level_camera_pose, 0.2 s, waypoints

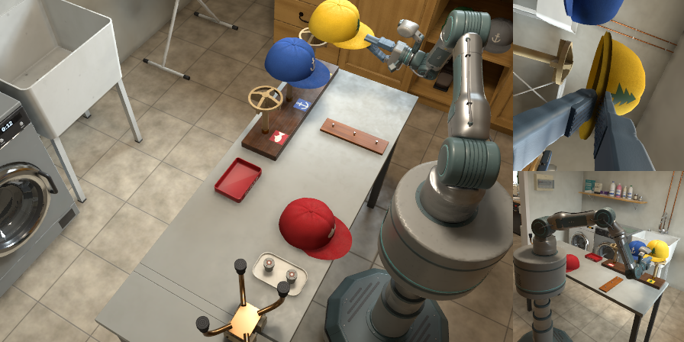R 411 1139 1483, -86 -10 50, 9 -99 -6, 4. Base. Camera 1422, 0 80 61, 100 0 0
R603785621414490550509401494004 B500500500

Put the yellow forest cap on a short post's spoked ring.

R594788627414490551509400495000
